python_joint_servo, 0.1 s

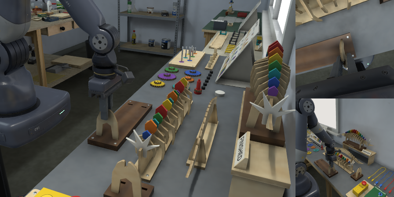R joints -10 24 118 0 38 10, 361 56 98, 0 0 -100, 0 -100 0, 15. Torso joints 505. Base. Camera 721 -600 491, -30 86 -42, 94 35 4
arm.servo_j([-0.183, 0.426, 2.053, -0.001, 0.663, 0.183])
arm.gripper.move(0.015)
torso.move(0.505)
base.move(0.000, 0.000, 0.000)

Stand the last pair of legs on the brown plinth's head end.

arm.servo_j([-0.182, 0.398, 2.048, -0.002, 0.696, 0.183])
arm.gripper.move(0.021)
